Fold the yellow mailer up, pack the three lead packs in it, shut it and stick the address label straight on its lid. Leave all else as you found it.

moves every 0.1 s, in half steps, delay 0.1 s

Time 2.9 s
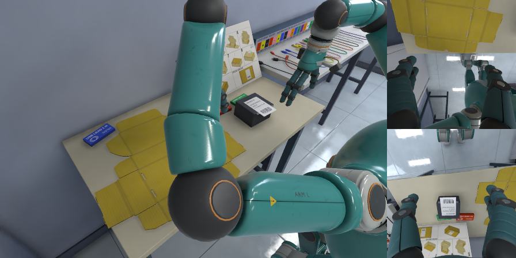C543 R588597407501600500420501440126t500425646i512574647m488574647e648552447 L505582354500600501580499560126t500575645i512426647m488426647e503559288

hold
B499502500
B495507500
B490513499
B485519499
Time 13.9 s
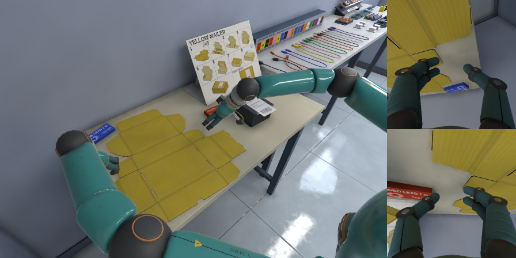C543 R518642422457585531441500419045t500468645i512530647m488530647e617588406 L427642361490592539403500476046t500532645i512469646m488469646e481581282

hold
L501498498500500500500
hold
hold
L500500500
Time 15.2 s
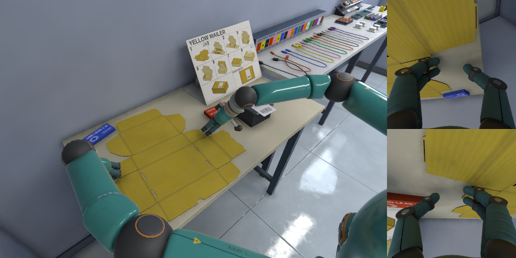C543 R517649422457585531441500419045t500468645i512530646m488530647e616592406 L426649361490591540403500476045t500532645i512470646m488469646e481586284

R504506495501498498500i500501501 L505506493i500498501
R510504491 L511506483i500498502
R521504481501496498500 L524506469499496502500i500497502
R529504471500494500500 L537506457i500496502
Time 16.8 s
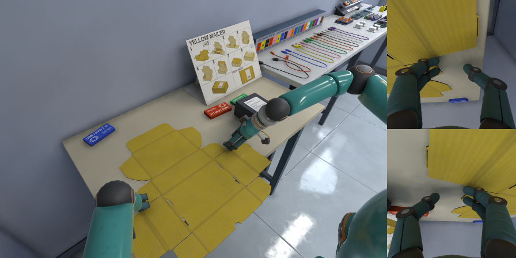C543 R537649402453585526451499413045t500468645i512530646m488530647e633589412 L453649332486591539406500465046t500532645i512469647m488469646e484576242

R498500504501498498500t500504500i500497500m500496500 L503502497t500505500i500491501m500496500
R482476518502492501500t500510500i500496500m500490500e499482497 L513472501496502500500t500510500i500484501m500490500
R464452535501484503500t500505500m500495500 L529442508494504500500i500483500m500491500
R466462534500480504500t500505500i500495500m500495500 L559456520490506498500i500494499
R478492526500478504500t500503500i500496500m500497500 L584490526484510496500i500502499
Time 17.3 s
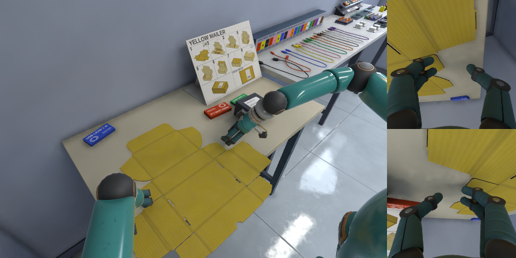C543 R532644406451584523456500410033t500475645i512527646m488524647e632586412 L456643333486592537406500466064t500540645i512456648m488462646e484574241

R482502523500476506500t500503500i500496500m500497500 L595506531482512497500i500505499
R483504519500476506500i500499500 L598506530482512497500i500504500
R483504519500478504500t500508497i500494498m500494498 L598506530481512494500e497480564
R482504518500478504500t500502500i500499500m500498500 L598508530481512494500
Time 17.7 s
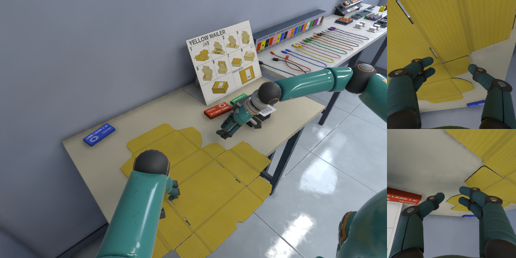C543 R528643411444582514473498404027t500478645i512523646m488521647e634588412 L476642338491596526403498474065t500541645i512458646m488460646e483572250

R482504518500476504500t500506498i500496499m500495499 L598508530483510495500
R482502518500476506500t500496501i500500501m500502501 L600508531483512495500
R484506517500476506500t500496501 L598508530483512495500e511484589
R483506519500476504500i500501501 L595508531483512495500e517480589
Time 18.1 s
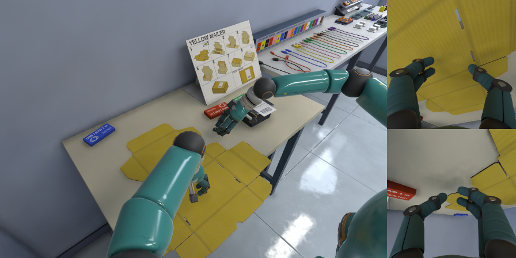C543 R524644415440580504490497401019t500483644i512519646m488517646e633593413 L498644344496599512401499483065t500541645i512459647m488460646e483568267

R482504518500476504500 L584514526484510496500
R482504518500476504500 L566522519488508497500
R483506519500476504500 L535528510494504498500
R482506518500476504500 L512526503500500500500
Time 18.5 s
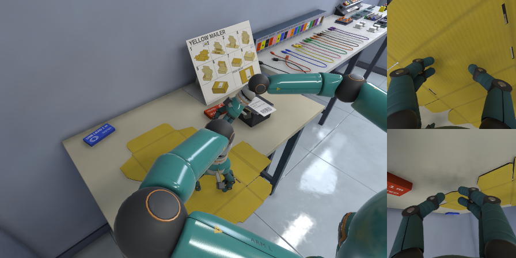C543 R520644419437578493508497400025t500479645i512520647m488520647e630597412 L516647349499600501400499491065t500541645i512460647m488460646e487566285

R482504518500476504500 L501514498511500509500
R482502518500476504500 L502508494524500521500
R481506520500478504500 L503506493529500525500
R479506519501478507500 L502506494529500525500m500499501
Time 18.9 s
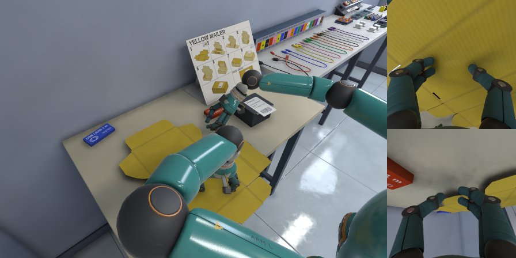C543 R516645423437575481526498404025t500478645i512520647m488520647e623602409 L518650349493599509401493491064t500541645i512460646m488460646e487566285

R479506519501476507500 L500508494528500527500i500499501
R479504515500478506500 L502508494526500526500m500498501
R464504492496486509500 L499508497516500518500
R451504467494496515500 Li500498501
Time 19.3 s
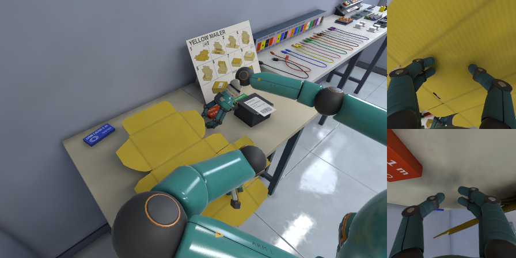C543 R511646426437572470542500409025t500478645i512520647m488520647e610604402 L520649348476592530403478488064t500542645i512460646m488461646e486565282

R446504458493500517500 L495508502501498503500m500497501
R450504460493500517500
R467504475
R488502493498502504500 Li500498501m500497501
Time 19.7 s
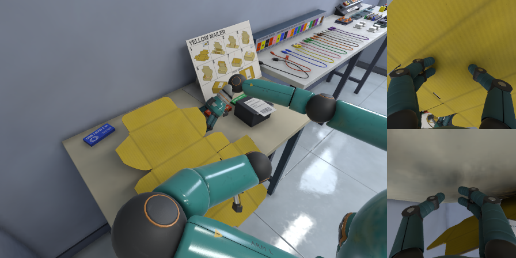C543 R500646418430563465545500411025t500478645i512520647m488520647e604607398 L520649348474591533404477487064t500542645i512460646m488461646e486566282

Lm500496502
Li500497502
hold
L494510504i500497501
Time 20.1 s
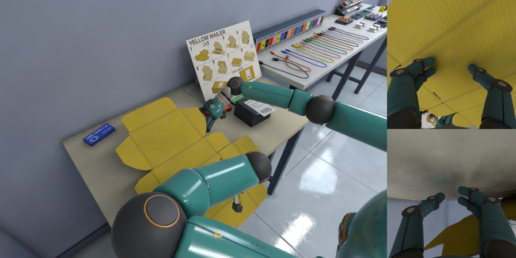C543 R499646417429561465544500410025t500478645i512520647m488520647e604608397 L520649348474591533404477487064t500542645i512460647m488461647e486566282

R498504504
Lm500495500
Li500496500
hold
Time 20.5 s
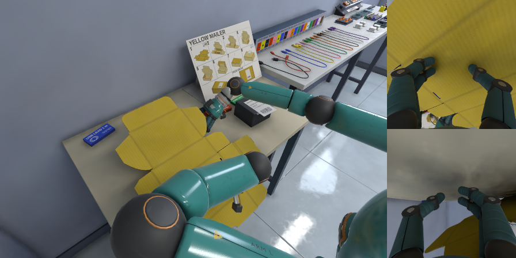C543 R499646417429561466544500410025t500478645i512520647m488520647e603608397 L520649348474591533403477487064t500542645i512460647m488461647e486566281

hold
L491512505497502492500m500495501e498500490
R499498502501498503500 L489514506497504481500
R497484497504488521500 L487516505499506476500
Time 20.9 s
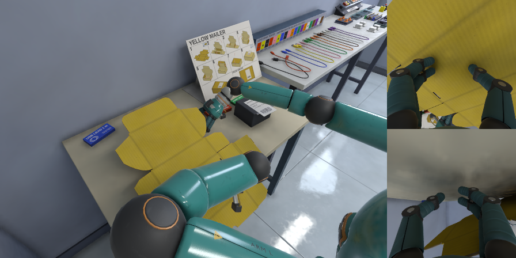C543 R499646417429561465544500410025t500478645i512520647m488520647e603608397 L519649348477592532403480489065t500542645i512460646m488459647e486565280

R493470491507478540500m500501500 L487520505502506475500i500496501m500501499
R495464487511476546500 L489522506503504473500t500500501m500503499
R497460486514476545500 L489524506506504474500m500503499
R502462484515476541500 L490524502517504481500
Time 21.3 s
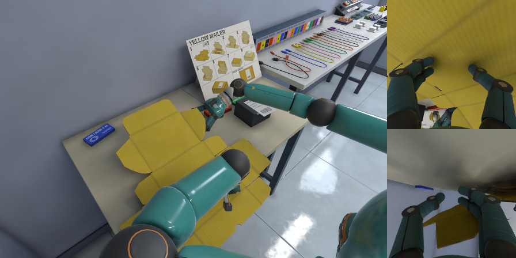C543 R498640415421546459553518417025t500478645i512520647m488520647e608613399 L518649348495594533400498492066t500541645i512460646m488458647e484568271

R503464477517474537500 L494524500524502490500
R508464471523472533500 L496524498518502494500t500501502
R513464464526470530500
R516466457530468526500 L499522502
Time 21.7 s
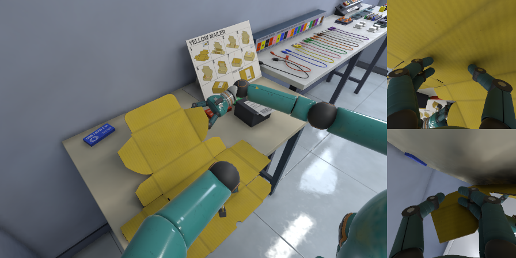C543 R500631410419529449559546433025t500478645i512520647m488519646e610617400 L518649349502589546400506494065t500541645i512458646m488459646e482571262

R516468450536466524500m500503501 Lt500501501i500499502
R517472442541464521500 Lt500501501
R519478439544462518500
R522486438544462518500m500503501 Lt500501500
